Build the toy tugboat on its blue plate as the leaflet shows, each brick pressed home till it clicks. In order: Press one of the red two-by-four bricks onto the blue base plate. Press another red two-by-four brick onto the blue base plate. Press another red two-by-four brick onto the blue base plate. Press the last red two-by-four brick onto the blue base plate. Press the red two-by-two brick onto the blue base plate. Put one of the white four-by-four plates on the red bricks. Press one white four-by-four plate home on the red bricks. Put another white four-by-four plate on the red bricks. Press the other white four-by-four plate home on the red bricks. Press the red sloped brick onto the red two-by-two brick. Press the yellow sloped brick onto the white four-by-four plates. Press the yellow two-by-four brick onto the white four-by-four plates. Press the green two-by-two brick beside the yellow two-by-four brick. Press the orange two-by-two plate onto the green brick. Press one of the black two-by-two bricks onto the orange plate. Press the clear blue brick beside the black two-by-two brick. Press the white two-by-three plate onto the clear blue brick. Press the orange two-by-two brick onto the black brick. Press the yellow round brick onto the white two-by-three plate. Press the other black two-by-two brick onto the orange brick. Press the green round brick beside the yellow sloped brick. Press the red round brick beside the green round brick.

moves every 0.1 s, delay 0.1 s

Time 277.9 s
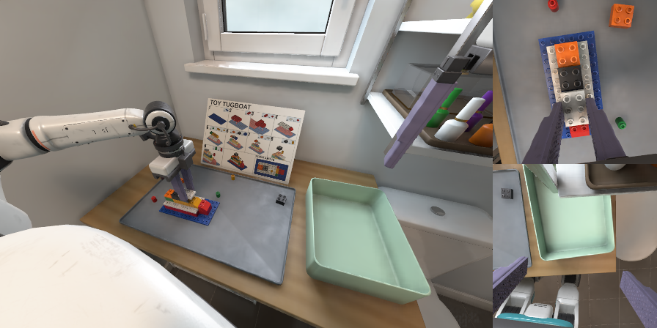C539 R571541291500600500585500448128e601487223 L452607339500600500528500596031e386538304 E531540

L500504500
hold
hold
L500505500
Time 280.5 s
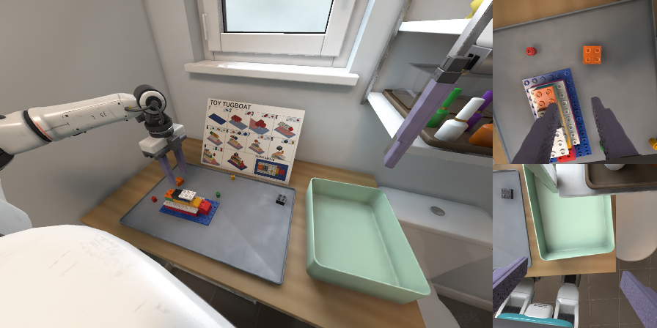C539 R571541291500600500585500448128e601487223 L439604357500600499539501592046e386538304 E531540

L480528528501508501500
L489520516501504501500
L496510507
hold
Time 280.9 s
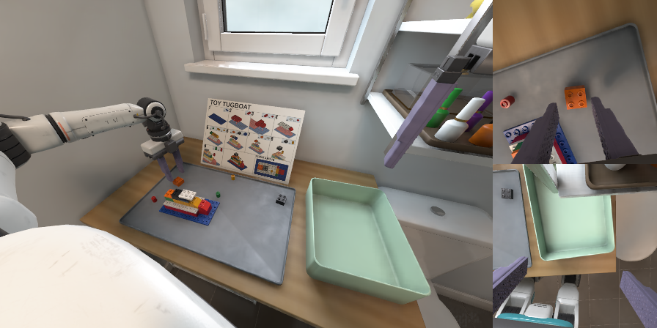C539 R571541291500600500585500448128e601487223 L430615369500600499549501587046e389539308 E531540

L500501500
hold
L500502500
L500507500500501500500
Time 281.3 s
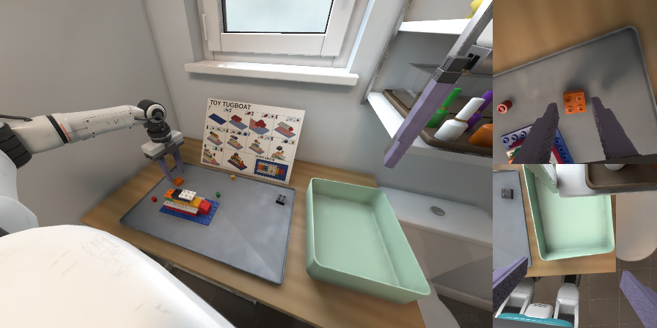C539 R571541291500600500585500448128e601487223 L430616370500600500550500587046e389539308 E531540

L500512499
L501515499
L501516500
L500512501
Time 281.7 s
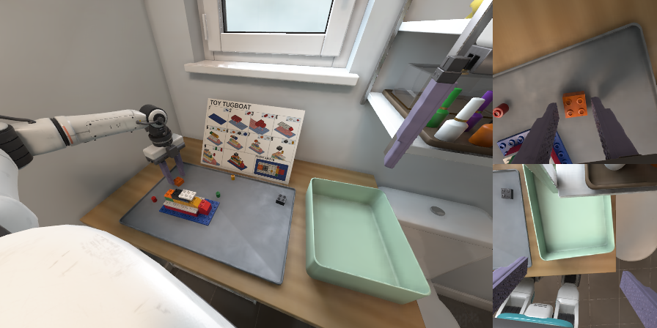C539 R571541291500600500585500448128e601487223 L430622369500600500550501586046e389540308 E531540

L500507500
L500503500
L500501500
hold
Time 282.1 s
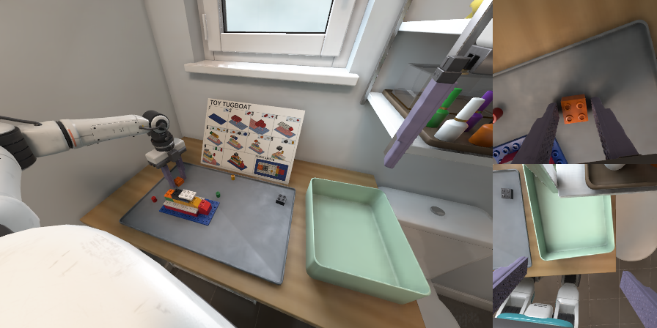C539 R571541291500600500585500448128e601487223 L430624370500600500550500586046e390540309 E531540

L500500500500500500473
hold
hold
hold
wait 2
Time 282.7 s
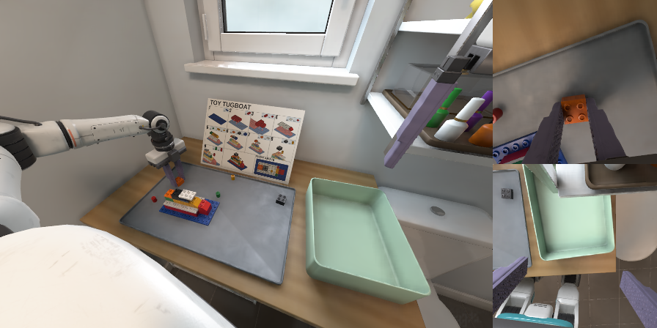C539 R571541291500600500585500448128e601487223 L430624370500600500550500586031e390540309 E531540

hold
hold
L500490499
L501479497
L505465490500498500500
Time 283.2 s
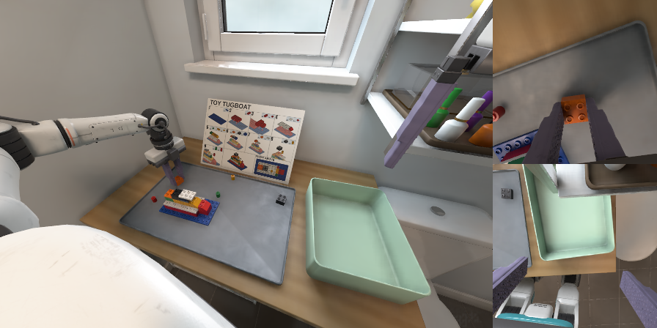C539 R571541291500600500585500448128e601487223 L430620369500600500550500586030e389540308 E531540

L509457480500495500500
L514459467500492500500
L518468457499489500500
L519479454499488500500
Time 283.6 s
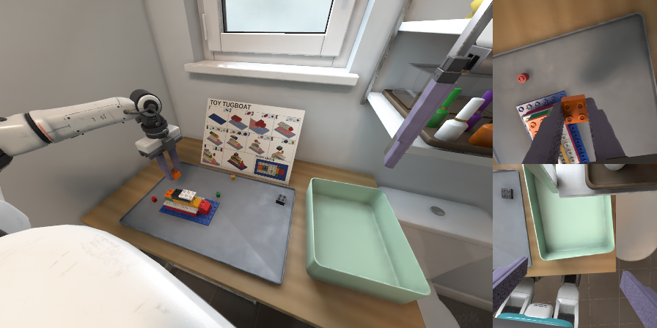C539 R571541291500600500585500448128e601487223 L435605359500600501542499591030e385538303 E531540

L518490456499489500500
L513501469499492499500
L508508483498495499500
L503508493
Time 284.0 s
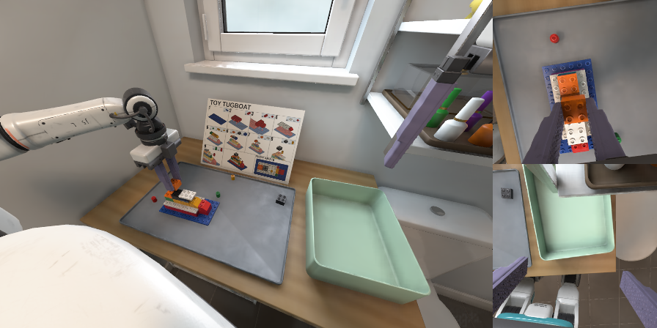C539 R571541291500600500585500448128e601487224 L441601343500600501529499596030e381538298 E531540

L501504498
hold
hold
L501504500
